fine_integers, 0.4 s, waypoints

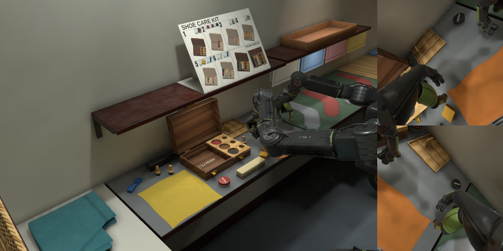R 589 -149 71, -33 -5 -94, 93 15 -33, 27, tips 15 25 124, 24 67 125, 6 67 125, -10 40 66, -21 39 59. L 580 64 69, -34 4 -94, -93 13 34, 27, tips 15 -26 124, 24 -68 125, 6 -68 126, -10 -40 66, -21 -39 60. Base. Camera -309 1176 913, 69 -54 -48, -64 -77 -6
58865,-14866,7063,-18805,-22007,3740,2694,1460,2541,12376,2389,6741,12493,640,6730,12499,-994,4031,6624,-2140,3926,5925,57957,6425,6902,18966,-21738,-3785,2732,1482,-2578,12420,2356,-6820,12533,630,-6801,12568,-1013,-3997,6580,-2138,-3876,5954,0,0,0

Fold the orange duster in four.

55996,-14747,7880,-14890,-26558,2146,3951,1460,1956,12375,2388,7419,12492,639,7407,12497,-1010,4047,6644,-2086,3936,5893,55090,10812,9599,20814,-22912,-656,5220,1484,-1362,12418,2353,-8016,12528,629,-8006,12468,-1018,-3987,6578,-2077,-3895,5931,10,-2,1
